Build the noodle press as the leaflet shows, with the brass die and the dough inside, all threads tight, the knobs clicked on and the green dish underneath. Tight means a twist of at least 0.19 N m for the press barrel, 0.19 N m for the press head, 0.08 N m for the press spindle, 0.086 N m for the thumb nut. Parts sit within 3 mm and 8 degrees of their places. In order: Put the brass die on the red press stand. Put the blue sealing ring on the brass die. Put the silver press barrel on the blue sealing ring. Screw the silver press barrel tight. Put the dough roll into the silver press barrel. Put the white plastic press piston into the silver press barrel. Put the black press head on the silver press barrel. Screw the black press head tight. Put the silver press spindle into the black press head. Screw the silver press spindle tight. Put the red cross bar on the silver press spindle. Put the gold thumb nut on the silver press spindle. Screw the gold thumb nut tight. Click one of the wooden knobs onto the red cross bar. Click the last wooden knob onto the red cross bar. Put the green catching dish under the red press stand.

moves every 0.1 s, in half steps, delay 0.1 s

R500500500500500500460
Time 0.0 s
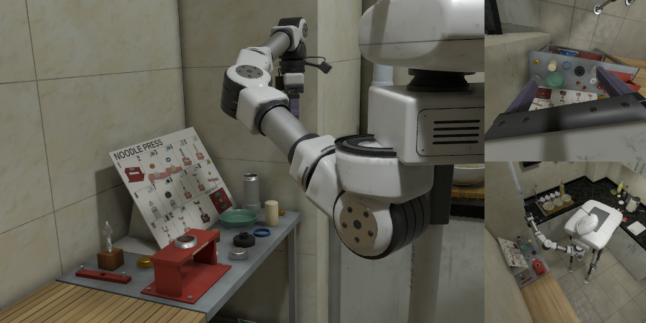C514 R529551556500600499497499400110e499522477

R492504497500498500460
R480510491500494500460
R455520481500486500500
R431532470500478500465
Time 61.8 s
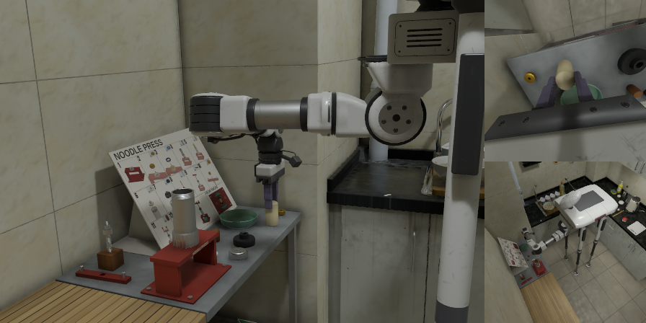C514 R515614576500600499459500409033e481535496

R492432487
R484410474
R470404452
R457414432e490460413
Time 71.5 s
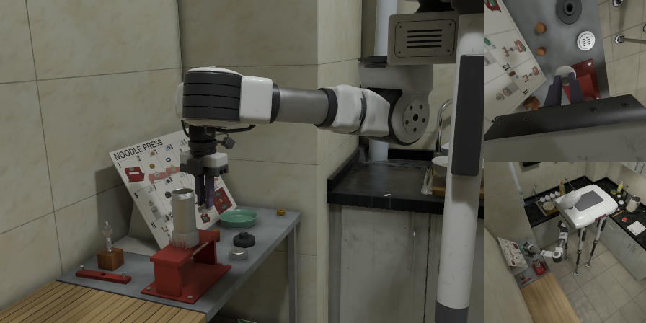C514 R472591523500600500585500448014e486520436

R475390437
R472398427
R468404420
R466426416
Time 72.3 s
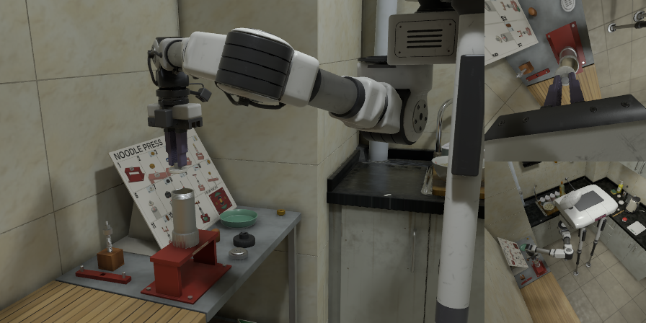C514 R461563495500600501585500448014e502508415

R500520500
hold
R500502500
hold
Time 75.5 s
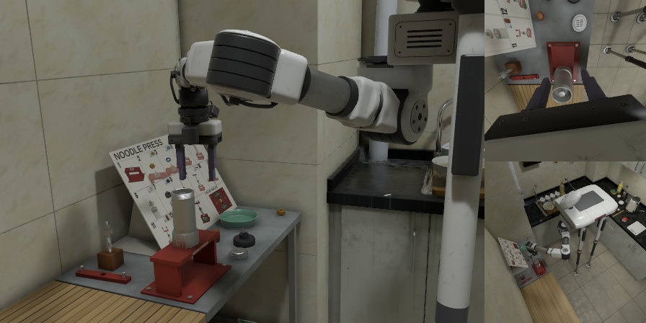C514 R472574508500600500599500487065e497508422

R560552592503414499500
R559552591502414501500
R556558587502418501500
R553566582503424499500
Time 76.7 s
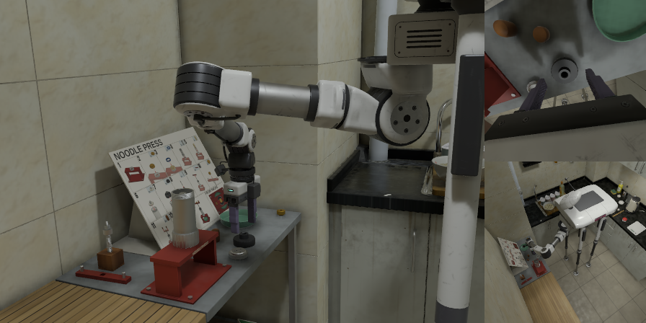C514 R495618544500600500553500585074e479520464

R500502500
hold
hold
R499516497
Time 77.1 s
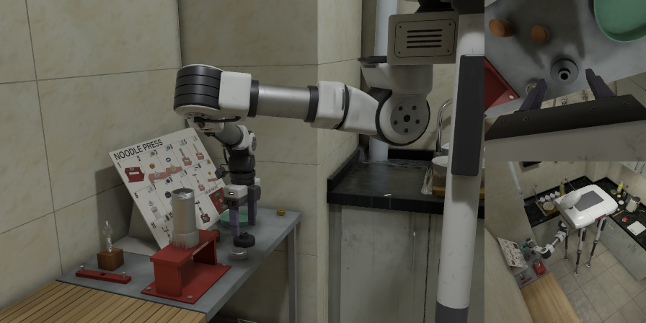C514 R495619544500600500552500585074e479521464

R499534497
R499542497
R500538500
R500524500
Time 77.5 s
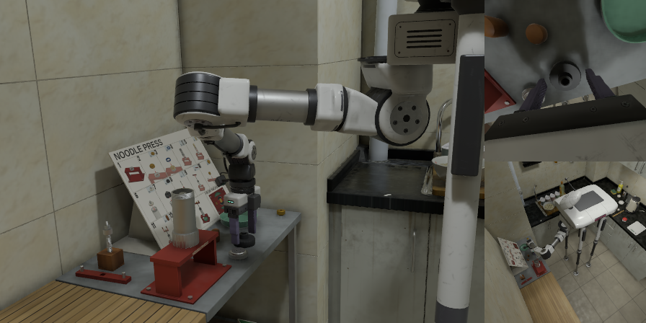C514 R495626544500600500553500585074e478524465

hold
hold
R500500500500500500476
R500500500
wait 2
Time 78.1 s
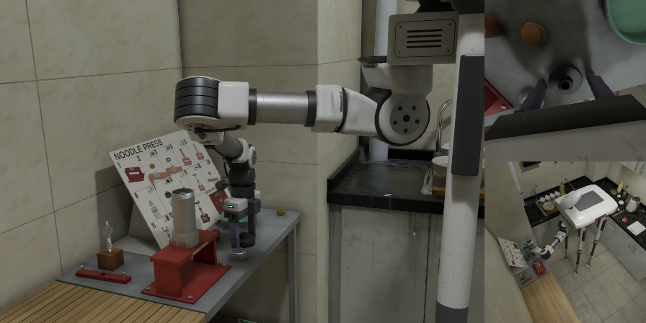C514 R495628544500600500553500585074e478526466

hold
hold
hold
hold
R500482500500500500490
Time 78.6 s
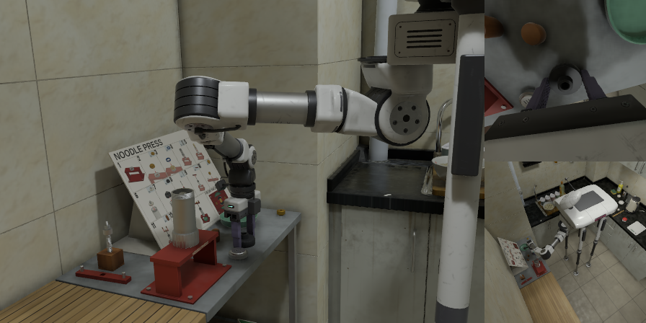C514 R495628544500600500553500585058e478526466

R498458499500498500500
R496424495500492500500
R494396488500484500500
R485382475500468500500
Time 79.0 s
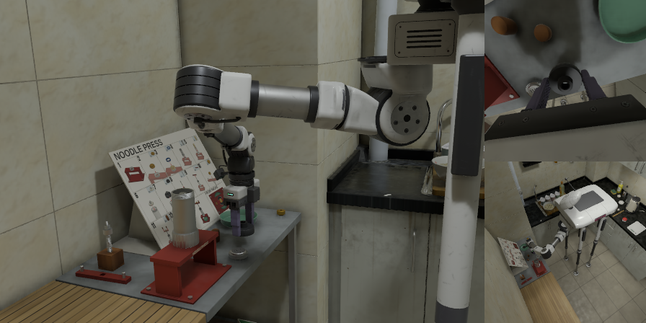C514 R495617543500600500549500587058e479521464

R477382463500450500500e527434436
R465396445498428499500e528460420
R457410432499410497500e532476408
R450422424501398498500e534498402
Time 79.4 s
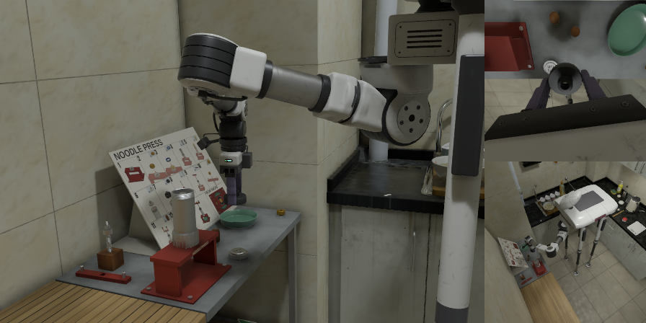C514 R489593534500600500511500599058e484508451

R448428420500392500500e539492408
R448432420500392500500e540494421
R448432420498392499500e542490425
R448432420500394500500e544486436
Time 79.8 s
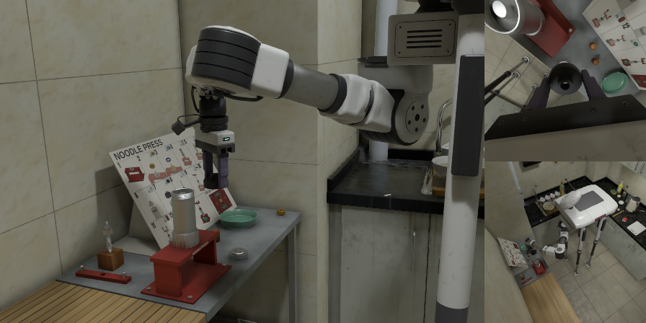C514 R479578518500600501439499579058e492506432

R450434422500396500500e541492443
R454446429500404500500e538488456
R461464440501416498500e534482468
R476494461500448500500e521490480
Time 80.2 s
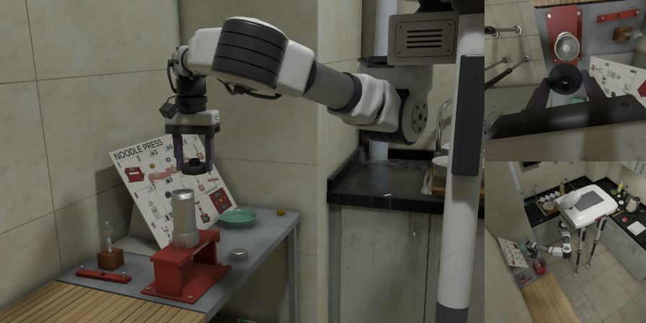C514 R470567504500600500403499526058e501504419

R488518482500476500500
R497524498
R498514499
R500504500
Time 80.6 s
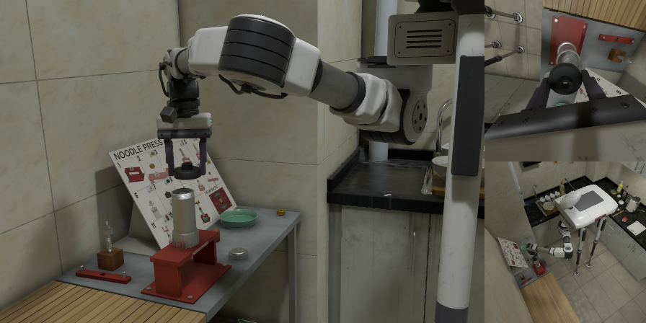C514 R466568499500600501400500501058e503504416

hold
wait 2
R494508491
R490516483
R488522479
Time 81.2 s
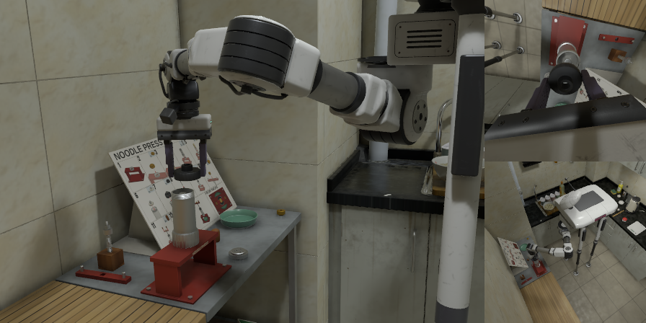C514 R466569499500600500400500502058e503504416

R488524482
R492522487
R496518495
R498516499
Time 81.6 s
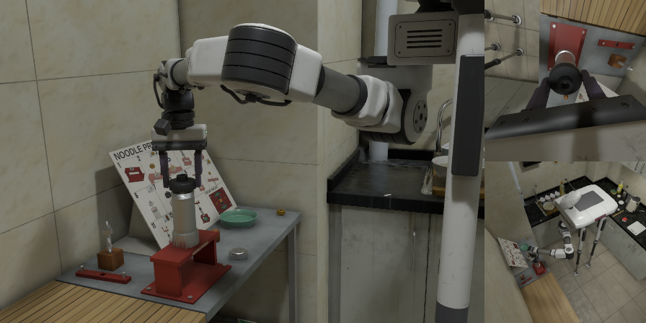C514 R464574495500600501400500502058e504507414

R500514500
hold
R500502500499500502500
hold
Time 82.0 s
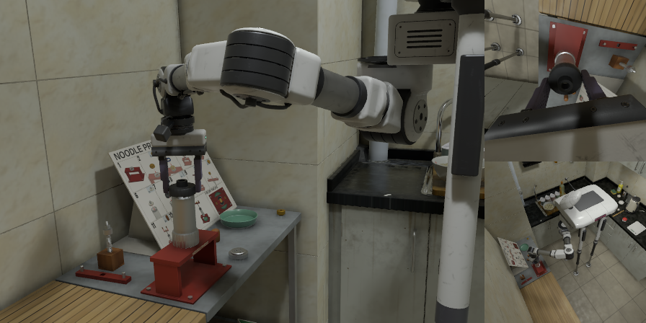C514 R464576495500600501400500502058e503508414

hold
R500502500499544502500
R500502500499588502500
R500502500499610502500
R500502500499612502500
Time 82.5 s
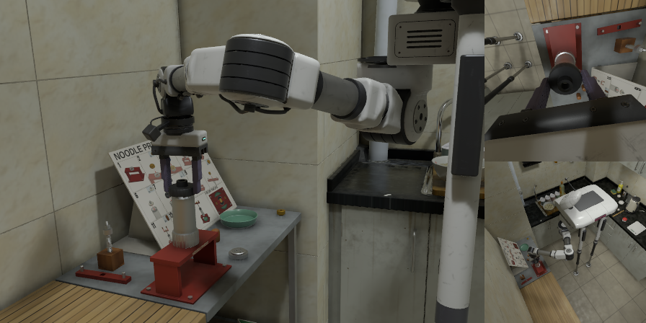C514 R464576495500600500405500531058e503510414

R500502500499614502500e493532495
R500502500499614502500
R500502500499614502500
R500502500499612502500
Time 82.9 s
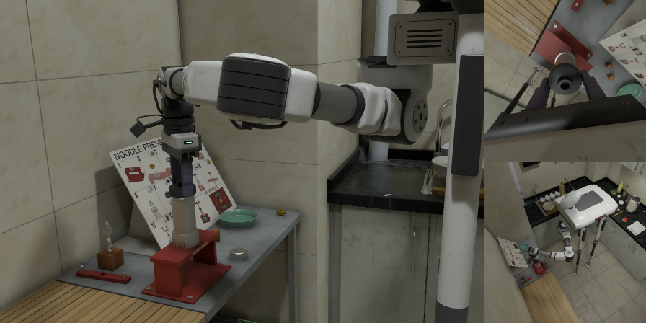C514 R464576495500600500465500594058e502516413

R500502500499612502500
R500502500500612500500
R500502500500614500500
R500502500499614502500
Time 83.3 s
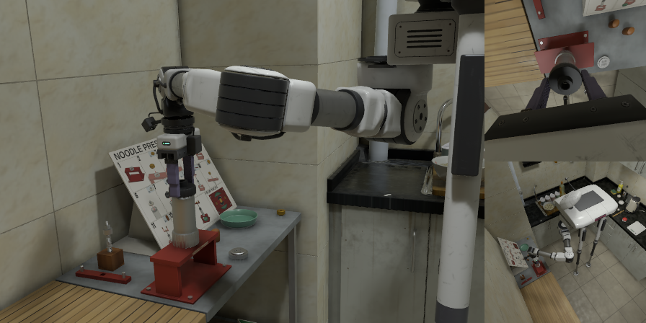C514 R464577495500600500543500590058e501520413

R500502500499612502500e497526498
R500502500499612502500
R500502500497612501500
R500502500499612502500
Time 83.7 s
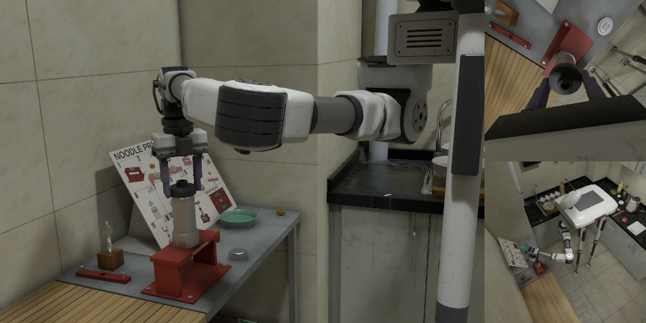C514 R464577495501600501595499532058e500524412

R500502500499612502500
R500502500499614502500
R500502500499614502500
R500502500499612502500
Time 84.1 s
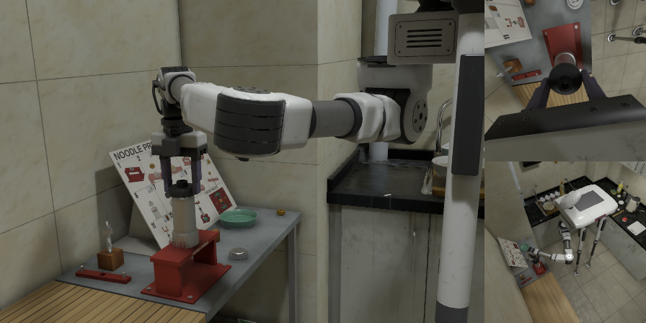C514 R464577495501600500589499454058e500527413

R500502500499612502500e498522499
R500502500499612502500
R500502500499612502500
R500502500499612502500
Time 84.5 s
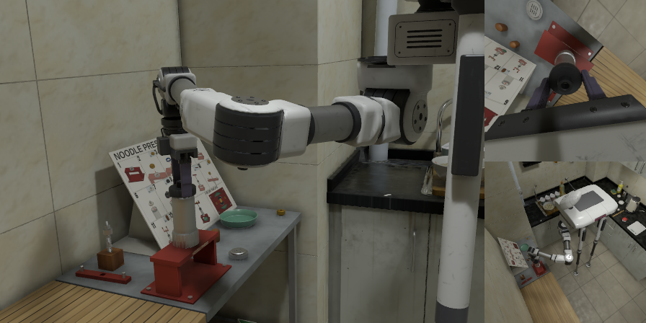C514 R464577495500600500529500404058e499530413

R500502500500612500500
R500502500500612500500
R500500500499612502500
R500500500500606500500
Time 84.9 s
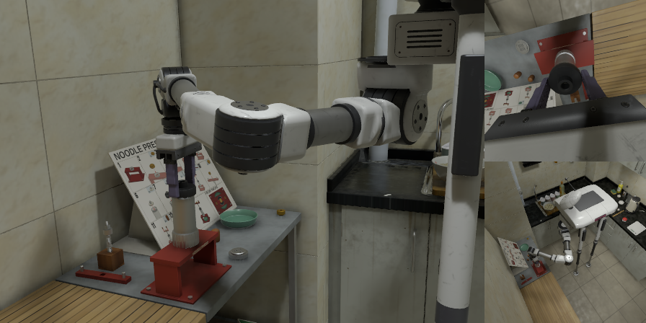C514 R464577495500600500451500413058e499532413

R500500500500568500500
R500500500499526502500
hold
hold
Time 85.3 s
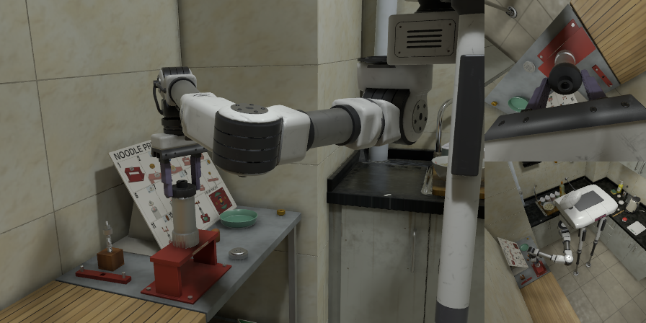C514 R464577495500600500421500438058e499533413

R500500500500500500510
R500502500500500500508
hold
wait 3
R500498500500478500500e502488497
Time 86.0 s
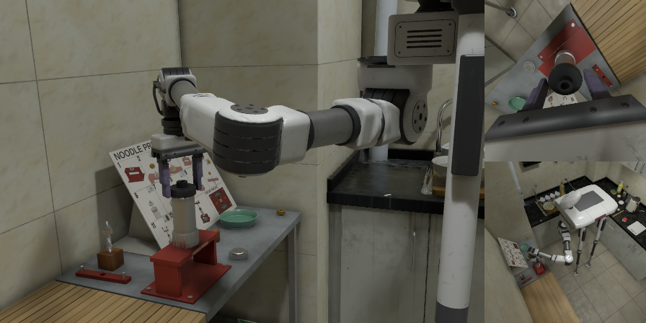C514 R464577495500600500421500439066e499533413

R500498500500436500500e505462496
R499500497500404500500
R498500499500392500500
R500500500500392500500
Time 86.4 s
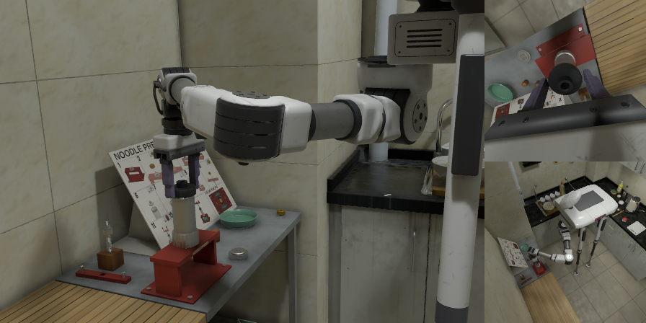C514 R464577495500600500450500413066e500528413

R500500500500392500500
R500500500502392501500
R500498500502392501500
R502500501500392500500
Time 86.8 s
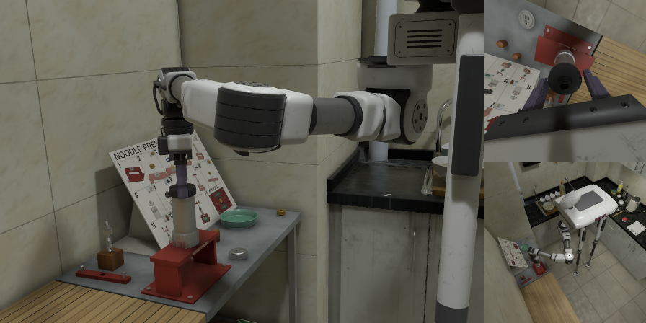C514 R463577495500600499516499401066e500525413

R500500500501392498500
R499500502503392499500
R500500500502392501500
R500500500500392500500
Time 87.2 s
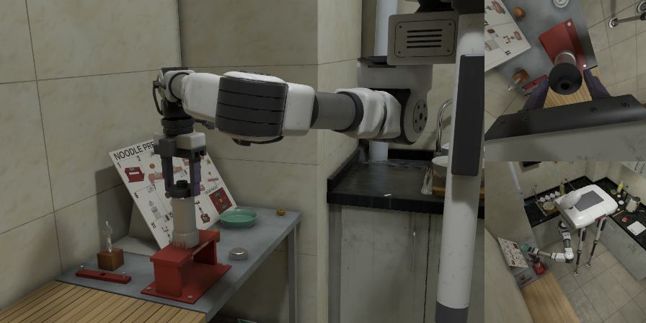C514 R463577495500600500586500449066e501521413

R500500500500390500500
R500500500500390500500
R500500500502392501500
R500500500502392501500e502494501
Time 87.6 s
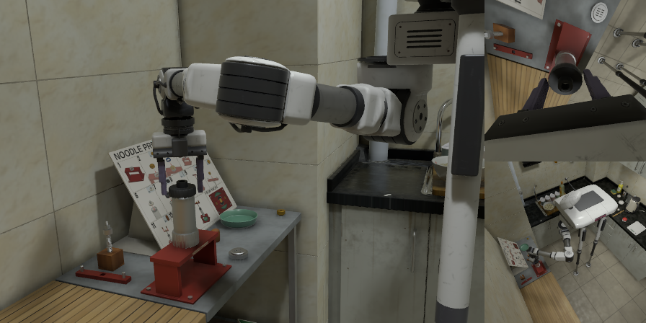C514 R464577495500600500597500525066e501516413

R500500500503392499500
R500500500501392498500
R500498500500392500500
R500498500500392500500e504478505
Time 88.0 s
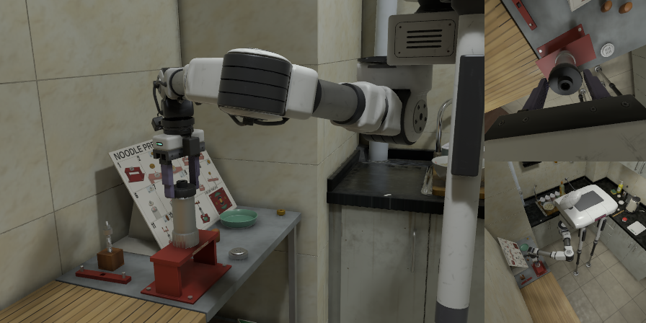C514 R463577495500600500552499586066e502513413

R500500500500392500500
R500502500500392500500
R500500500502392501500
R500498500502414501500
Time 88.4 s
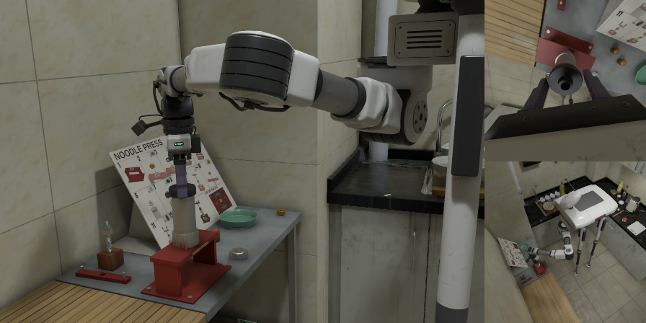C514 R463577495500600500477500597066e503508414

R500500500500456500500
R500500500
hold
R500500500500500500484
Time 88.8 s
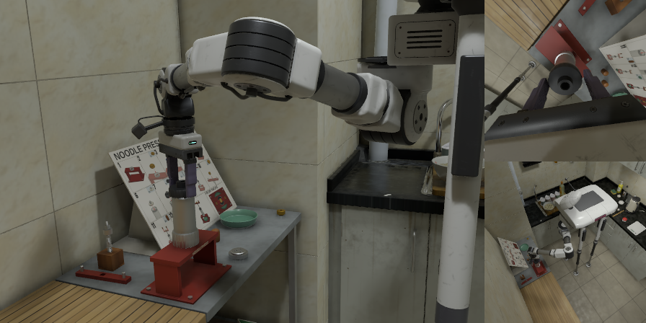C514 R464577495500600500442500581066e504505415

R500500500
hold
hold
hold
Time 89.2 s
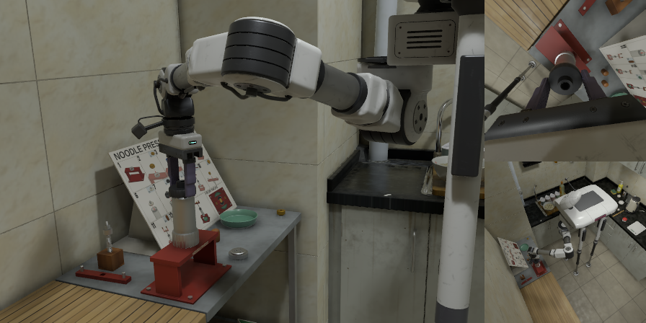C514 R464577495500600500441500581058e504505415

hold
R500500500500524500500
R500500500500566500500
R500500500500598500500
R500500500500608500500
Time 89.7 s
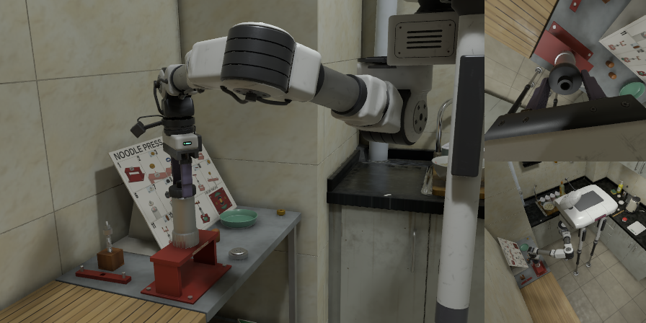C514 R464577495500600500459500591058e504506415

R500500500500610500500e493534493
R500500500500610500500
R500500500500610500500
R500500500499610502500
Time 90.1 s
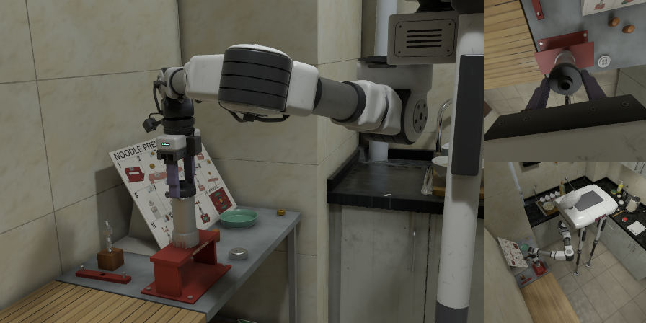C514 R464577495500600501545499589058e502513413

R500500500497610501500
R500500500497610501500
R500500500499610502500
R500500500499610502500
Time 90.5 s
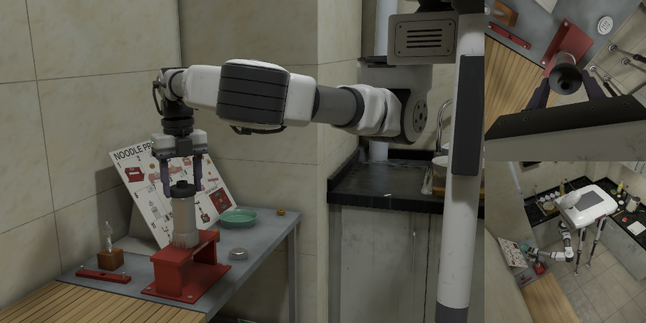C514 R464577495501600500591499540058e501517413

R500500500499610502500
R500500500499610502500
R500500500499610502500e497526498
R500500500499610502500
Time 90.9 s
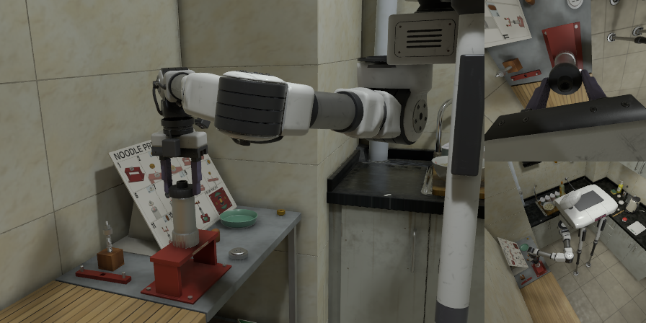C514 R464577495501600500589499455058e501521413

R500500500500610500500
R500500500500610500500
R500500500500610500500
R500500500500610500500
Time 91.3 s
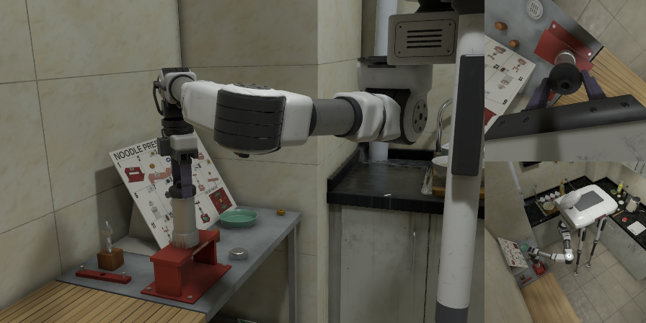C514 R464577495500600500530500405058e500526413

R500500500500610500500
R500500500500610500500
R500500500500610500500
R500500500500610500500
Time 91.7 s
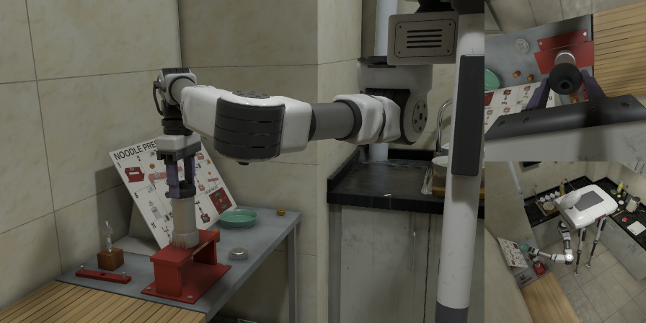C514 R464577495500600500454500411058e500528413

R500500500499586502500
R500500500499544502500
hold
hold
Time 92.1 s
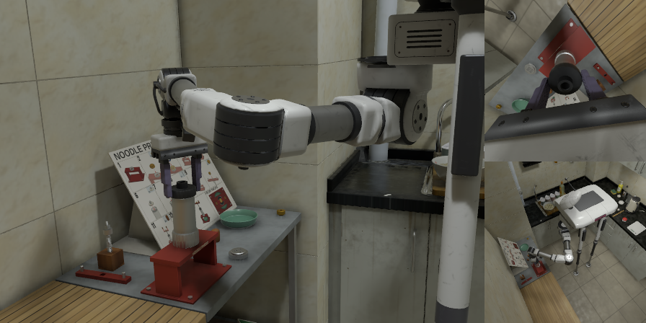C514 R464577495500600500418500443058e499530413

R500500500500500500510
R500500500500500500508
hold
hold
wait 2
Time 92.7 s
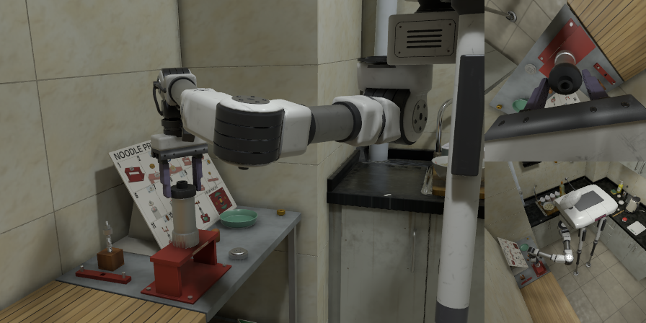C514 R464577495500600500417500444066e499530413

R500500500500492500500
R500500500500456500500
R500500500500416500500
R500500500500396500500
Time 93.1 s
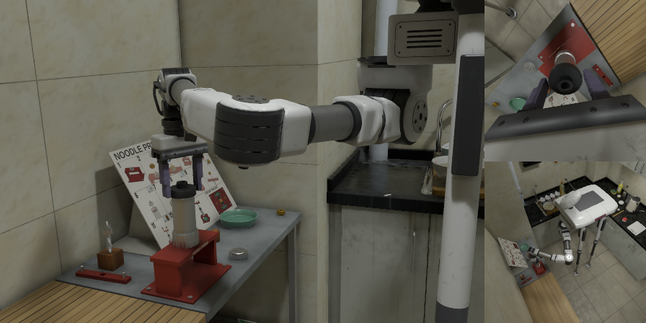C514 R464577495500600500425500434066e499530413

R500500500500392500500e501494498
R500500500500390500500
R500500500500390500500
R500500500502390501500
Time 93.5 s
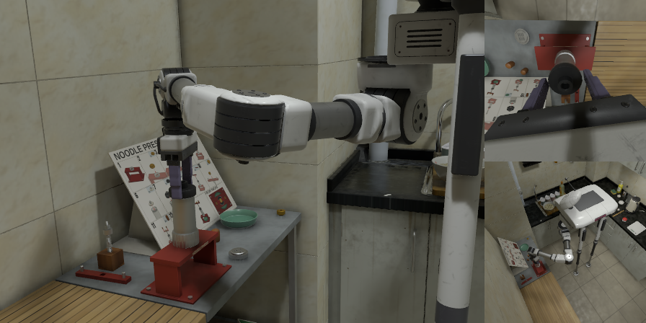C514 R464577495500600500492500400066e500528413

R500500500502390501500
R500500500502390501500
R500500500501390498500
R500500500501390498500
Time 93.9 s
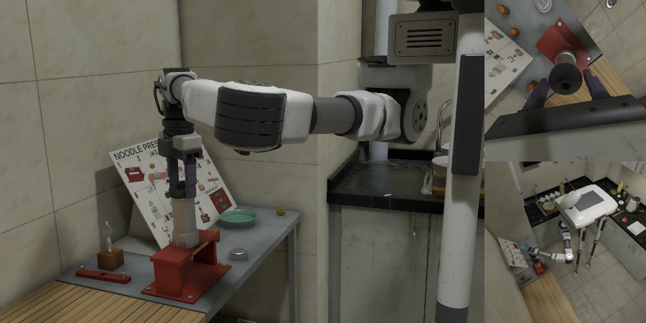C514 R464577495500600500565500424066e500524413

R500500500500390500500
R500500500502390501500
R500500500502390501500
R500500500502390501500
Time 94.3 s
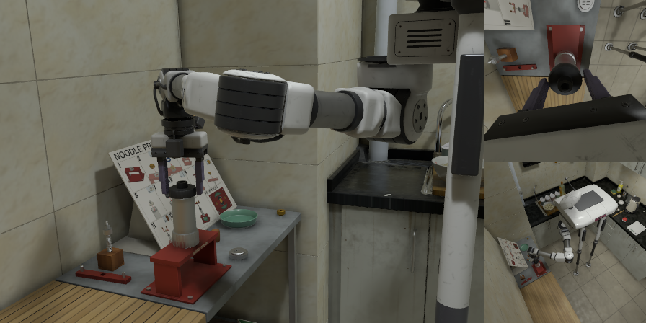C514 R464577495500600500600500493066e501520413

R500500500501390498500
R500498500501390498500
R498498499500390500500e503484502
R500500500500390500500
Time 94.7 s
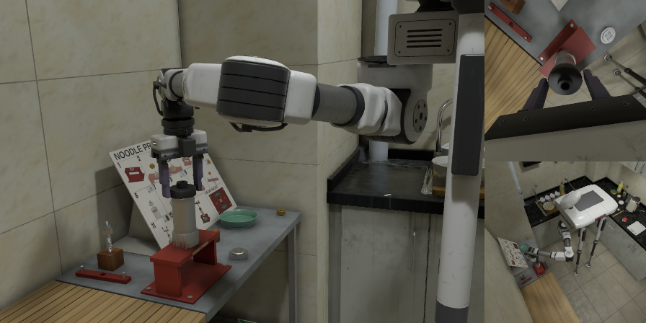C514 R464577495500600500575500566066e502516413

R500500500502390501500
R500500500502390501500
R500500500500390500500
R500500500501390498500
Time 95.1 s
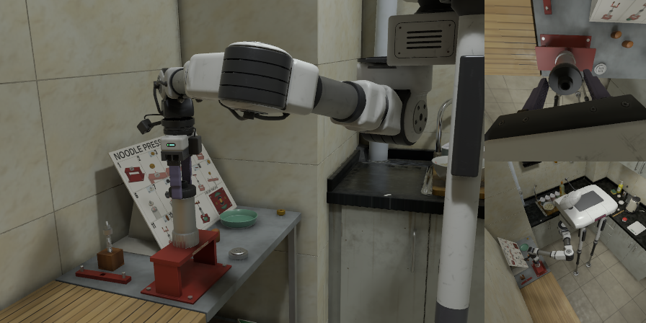C514 R463577495500600500506500600066e503511414

R500500500500398500500
R501500498500434500500
hold
R500500500
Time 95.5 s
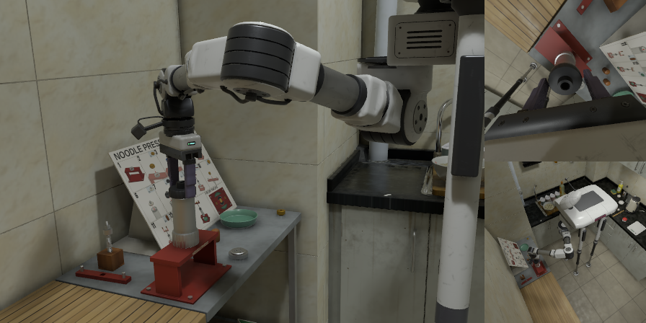C514 R464577495500600500443500582066e504506415

R500500500500500500484
hold
hold
hold
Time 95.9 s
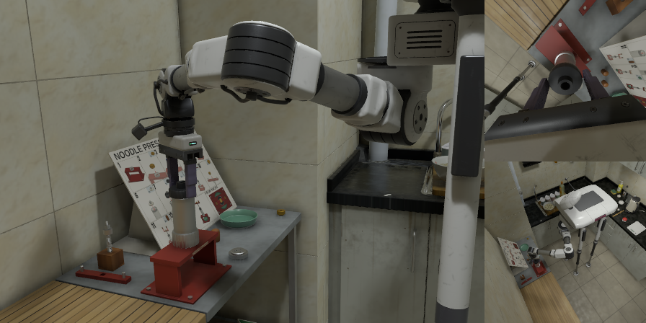C514 R464577495500600500441500581058e504506415

hold
hold
R500500500500508500500
R500500500500544500500
R500500500500584500500
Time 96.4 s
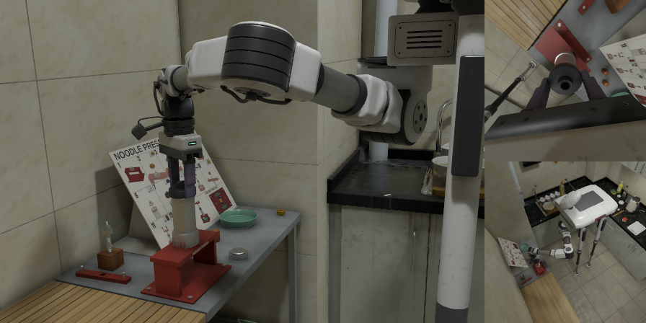C514 R464577495500600500445500584058e504506415

R500500500500606500500
R500500500499610502500
R500500500499610502500
R500500500499610502500e493532495
